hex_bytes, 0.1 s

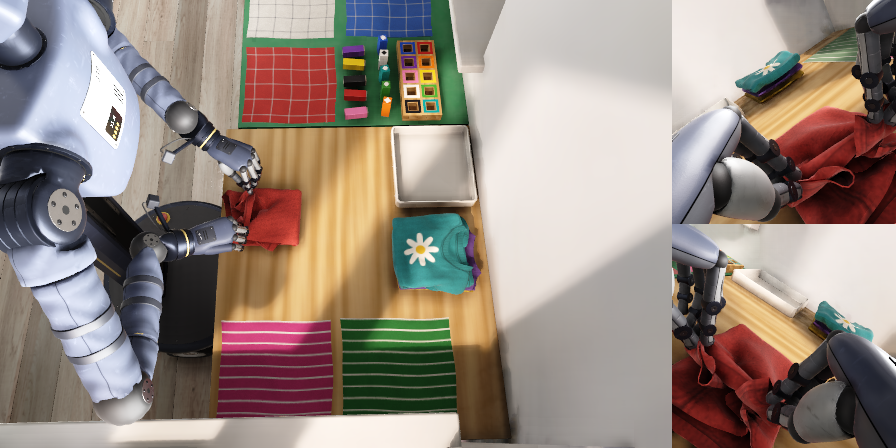R -221 1165 450, 33 90 29, 90 -39 21, 0, tips 15 40 125, 22 51 126, 3 51 125, -13 47 122, -28 49 110. L -202 1168 564, 29 90 -33, -86 39 33, 0, tips 15 -38 125, 21 -51 126, 6 -45 125, -13 -47 121, -28 -49 109. Base. Camera 1985, 1 93 37, 100 -1 0

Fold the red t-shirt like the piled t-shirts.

7F67D481E7DF7F3807FED80080080080080080080080080080080080080080080081283B81182480A819FE7800800800800800800800800800800800800800800800800800800
